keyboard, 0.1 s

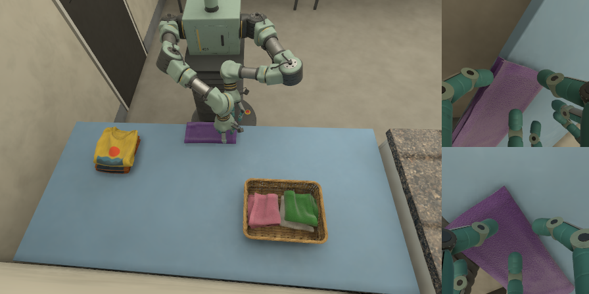R -43 967 620, 1 100 1, -92 1 -40, 44, tips 0 -30 146, 26 15 147, -26 15 147. L -4 978 728, 5 87 -50, 86 -29 -42, 56, tips 0 36 146, 31 -18 146, -32 -18 146. Base. Camera 1835, -6 87 49, 100 7 0

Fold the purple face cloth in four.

R> d6 f1 s1 q1 L> f1 q2 j1
